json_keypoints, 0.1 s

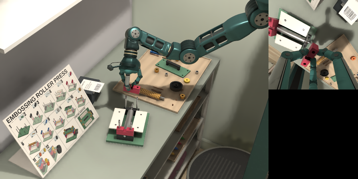R 514 318 172, 0 0 -100, 33 -94 0, 22, tips 0 -24 152, 16 9 151, -14 8 150. Base. Camera -212 1470 1303, 40 -65 -65, -85 -53 1
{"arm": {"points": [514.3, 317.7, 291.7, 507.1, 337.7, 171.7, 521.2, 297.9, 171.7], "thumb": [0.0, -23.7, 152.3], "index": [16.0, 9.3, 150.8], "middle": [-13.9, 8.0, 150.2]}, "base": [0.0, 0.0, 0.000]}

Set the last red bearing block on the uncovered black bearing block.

{"arm": {"points": [515.1, 316.3, 291.7, 510.3, 329.2, 171.8, 519.2, 304.0, 171.7], "thumb": [1.0, -13.6, 148.2], "index": [10.9, 2.2, 147.7], "middle": [-15.8, 3.0, 149.5]}, "base": [0.4, 0.0, 0.025]}
